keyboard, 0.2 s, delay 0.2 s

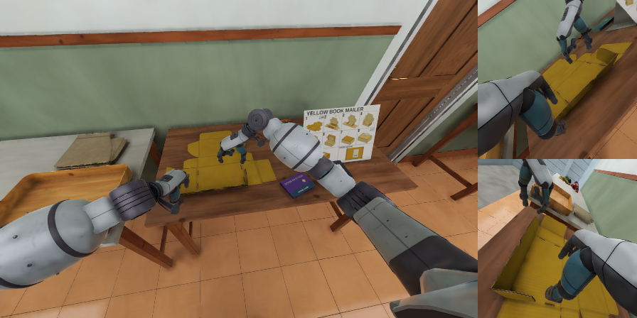R -34 566 517, -2 100 1, -100 -2 2, 53, tips 21 8 154, 21 108 155, 8 54 93. L -226 569 343, 1 99 15, -15 15 -98, 27, tips 22 -25 151, 23 -90 149, 8 -54 85. Base. Head -9 47. Camera 1460, 0 73 68, 100 0 0

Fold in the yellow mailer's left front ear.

R> a3 f29 w10 q1 x1 L> a6 f29 s6 q3 z2 middle 0 -1 -1
